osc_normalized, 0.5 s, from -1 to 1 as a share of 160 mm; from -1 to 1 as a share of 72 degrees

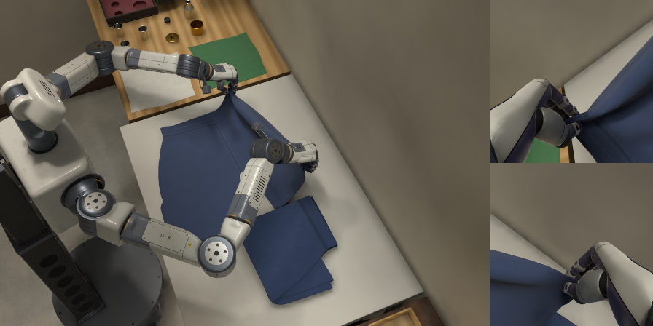R 679 -365 185, 22 -5 -97, 96 -17 23, 0, tips 15 37 125, 21 51 126, 4 52 126, -13 47 122, -28 49 109. L 707 61 110, 22 -5 -98, -95 23 -22, 0, tips 16 -32 123, 21 -48 125, 3 -46 125, -12 -47 122, -28 -49 110. Base. Camera -3 -1012 1559, 32 45 -83, 80 -59 -1

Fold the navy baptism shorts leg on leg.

[-0.389, 0.083, 0.204, -0.011, -0.064, -0.011, 1.00, 0.000, 0.000, 0.000, 0.000, 0.000, 0.000, 0.000, 0.000, 0.000, 0.000, 0.000, 0.000, 0.000, 0.000, 0.000, -0.216, 0.051, 0.124, -0.013, -0.059, 0.010, 1.00, 0.000, 0.000, 0.000, 0.000, 0.000, 0.000, 0.000, 0.000, 0.000, 0.000, 0.000, 0.000, 0.000, 0.000, 0.000, 0.000, 0.000, 0.000]
